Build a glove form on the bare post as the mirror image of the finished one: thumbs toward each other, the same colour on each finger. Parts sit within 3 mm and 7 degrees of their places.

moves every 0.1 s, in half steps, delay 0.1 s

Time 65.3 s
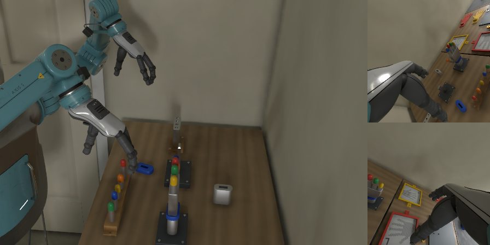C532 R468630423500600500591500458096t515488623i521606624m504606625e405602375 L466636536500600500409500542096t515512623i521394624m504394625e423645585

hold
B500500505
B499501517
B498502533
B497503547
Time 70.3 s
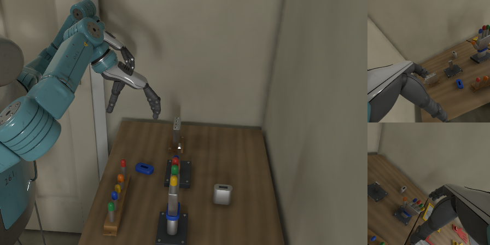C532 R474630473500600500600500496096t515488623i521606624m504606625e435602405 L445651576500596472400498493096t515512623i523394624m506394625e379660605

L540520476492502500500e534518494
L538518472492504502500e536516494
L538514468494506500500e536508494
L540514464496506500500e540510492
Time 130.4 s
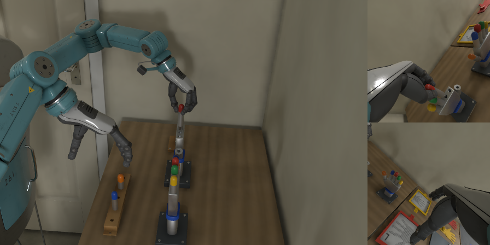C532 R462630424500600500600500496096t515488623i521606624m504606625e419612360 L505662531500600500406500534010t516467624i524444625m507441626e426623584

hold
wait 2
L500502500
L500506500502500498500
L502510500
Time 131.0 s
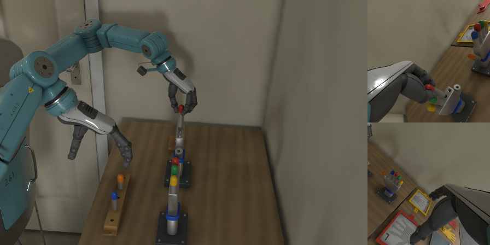C532 R462630424500600500600500496096t515488623i521606624m504606625e419612360 L505662531500600500406500534010t516467624i524444625m507441626e426623584

L502512500
L500512500
L500512500
L498512500500500498500
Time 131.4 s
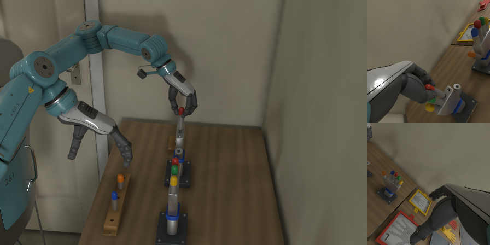C532 R462630424500600500600500496096t515488623i521606624m504606625e419612360 L505664532501600501406500534010t516467624i524444625m507441626e426624585

L498512500
L498510500
L500510500
L500512500500500498500
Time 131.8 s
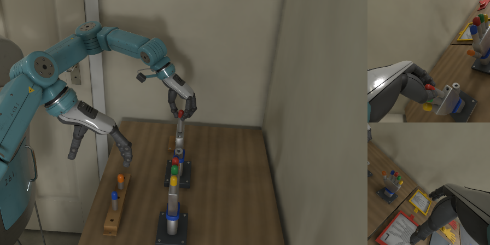C532 R462630424500600500600500496096t515488623i521606624m504606625e419612360 L505667531502600501406501534010t516467624i524444625m507441626e425625585

L498512500
hold
hold
hold
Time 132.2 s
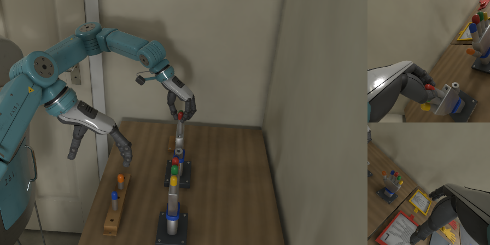C532 R462630424500600500600500496096t515488623i521606624m504606625e419612360 L505669531503600501406502534010t516467624i524444625m507441625e425626586

L500502500t500493498i499503499m499504498
L500500500t500499500i500501500m500501500
L500498500t500501500i500499500m500499500
L500496500t500501500i500498500m500498500
L500492500t500502500i500497500m500498500
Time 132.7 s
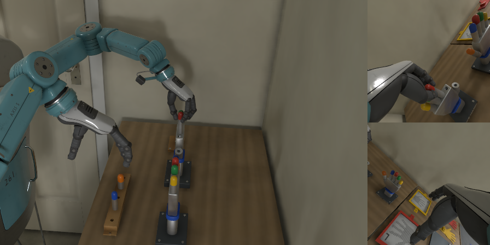C532 R462630424500600500600500496096t515488623i521606624m504606625e419612360 L505668531502600501406502534012t516469625i524443626m507440626e425626586

L500488500t500502500i500497500m500497500
L498476496500498500500t500507500i500490500m500492500
L494466490500494500500t500512500i500486500m500488500e498476492
L480462474500482500500t499509500i500488500
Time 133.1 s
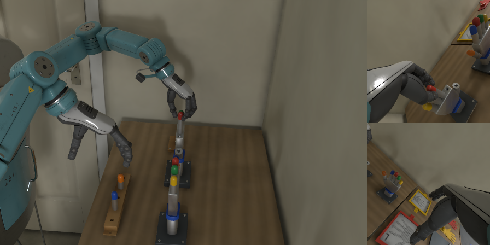C532 R462630424500600500600500496096t515488623i521606624m504606625e419612360 L505666531502600501406502534020t516472625i524439626m507436626e425625585

L462466454500470500500
L446484436500466500500t500501500
L436506430500466502500
L434528430500470502500
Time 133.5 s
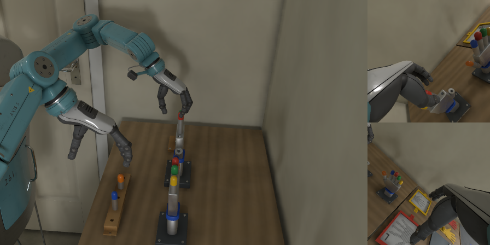C532 R462630424500600500600500496096t515488623i521606624m504606625e419612360 L497659522502600501401502516039t515481625i524427626m507426626e425618582

L436544434498476502500e520478464
L436554438498480502500
L438558442498484502500
L440564444498486502500
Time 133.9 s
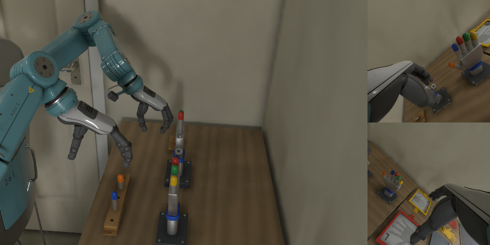C532 R462630424500600500600500496096t515488623i521606624m504606625e419612360 L483668508501600501400501497039t515481625i524427626m507426626e429613575

L442568446498486502500
L442568446498486502500
L444568446500484500500e545508424
L446572448500484500500e545514414
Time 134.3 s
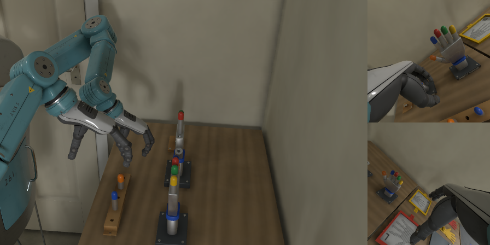C532 R462630424500600500600500496096t515488623i521606624m504606625e419612360 L470682496500600500401500487039t515481625i524427626m507426626e438614564

L448574452498484502500e541524414
L458576460498486502500e537538422
L468576470500488500500e534544432
L482564482e522540452
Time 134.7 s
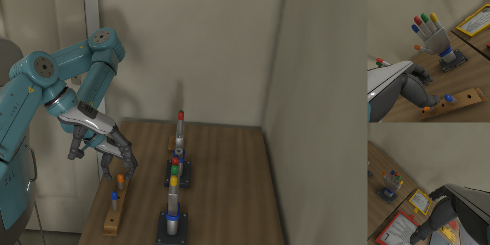C532 R462630424500600500600500496096t515488623i521606624m504606625e419612360 L459698486500600500403500475039t515481625i524427626m507426626e447619545

L494544494e512528478
L498524500
hold
hold
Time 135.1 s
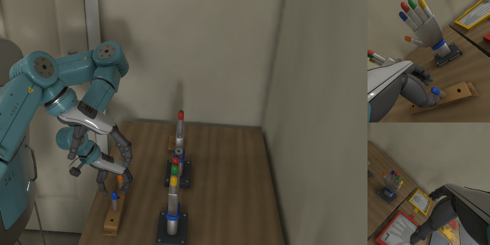C532 R462630424500600500600500496096t515488623i521606624m504606625e419612360 L457708484500600500404500473039t515481625i524427626m507426626e450626539

hold
L498510498498498500500t500496500i500503500m500504500
L498522496t500494500i500506500m500506500
L498528498t500494500m500506500
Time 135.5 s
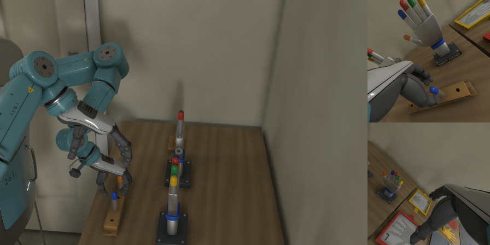C532 R462630424500600500600500496096t515488623i521606624m504606625e419612360 L457709484500600500404500472036t516479625i524428626m506428626e450626538

L498526500t500494500i500506500m500506500e508528502
L500516500t500495500i500506500m500506500
Lt500495500i500506500m500506500
Lt499495500i500506500m500506500
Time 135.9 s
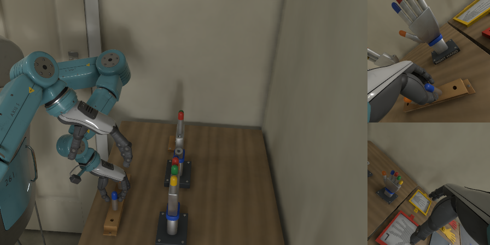C532 R462630424500600500600500496096t515488623i521606624m504606625e419613360 L457714484500600500404500472021t516472625i524436626m506436626e452632538

Lt499495500i500506500m500506500
Lt500495500i500506500m500507500
Lt500500499i500506500m500501499
Lt500500499i500507499
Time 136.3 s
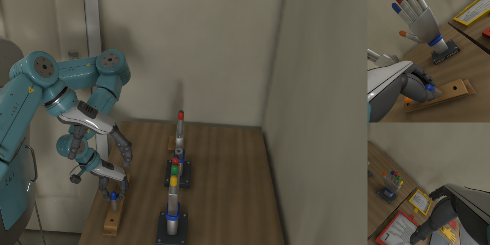C532 R462630424500600500600500496096t515488623i521606624m504606625e419612360 L457714484500600500404500472012t515469625i524443626m507440627e452631538

Lt500495499i500503499m500504498
Lt501489498i499502499m500507498
Lt501485497i499502499m499508498
Li499504498
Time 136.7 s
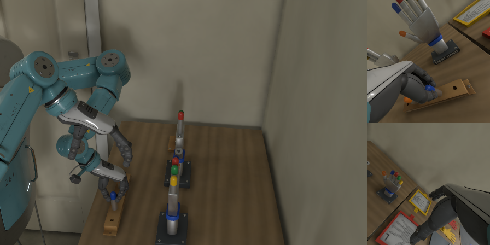C532 R462630424500600500600500496096t515488623i521606624m504606625e419612360 L457714484500600500404500472011t515468625i524445626m507441626e452631538

Lm499508497
L500498500i498505498m500509496
L500484500t501488496
L502468500
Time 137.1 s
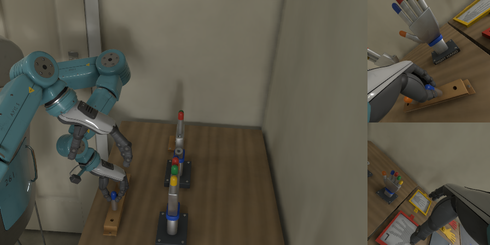C532 R462630424500600500600500496096t515488623i521606624m504606625e419612360 L457713484500600500404500472009t515467625i524445625m506441627e452631538

L504452504500506502500
L508438508500512502500
L516420516500518500500t501487496m499510496
L526406522500522500500t501485496i499505498e460438572
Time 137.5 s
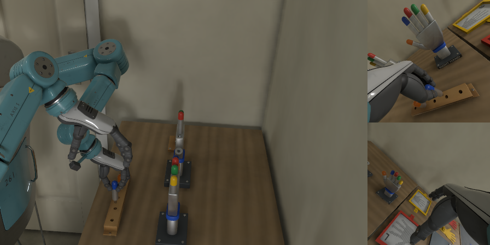C532 R462630424500600500600500496096t515488623i521606624m504606625e419612360 L458702485499600500403499477009t515467625i524445625m507441627e449625543

L536402532500522500500t501485495i499506498
L546406540500520500500
L556416550500520500500
L564426556502522500500
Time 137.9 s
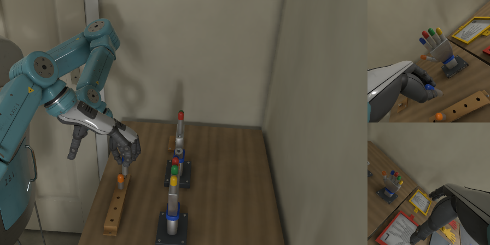C532 R462630424500600500600500496096t515488623i521606624m504606625e419612360 L466681492500600499400500493009t516467625i524445625m506441627e440615560

L570438562502522500500e456504568
L572448566500522500500e458508560
L576454567500524498500
L580460569500524498500
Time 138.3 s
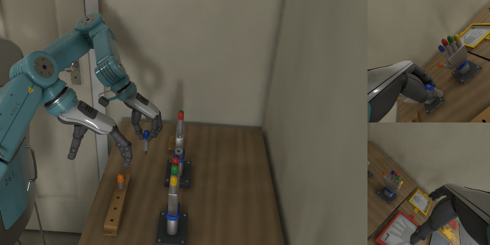C532 R462630424500600500600500496096t515488623i521606624m504606625e419612360 L482668505499600499400499509009t516467625i524445625m506441627e430615575

L580468571502524500500
L578474569502526500500
L570482562500522498500
L556492548500518498500
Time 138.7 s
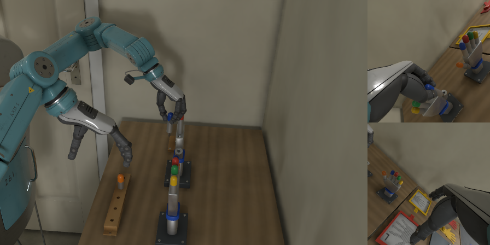C532 R462630424500600500600500496096t515488623i521606624m504606625e419612360 L499662520499600500404499527009t516467625i524445625m506441627e427620581

L532508530502512498500t500486496m500511495
L514520512
L504518504
L500508500
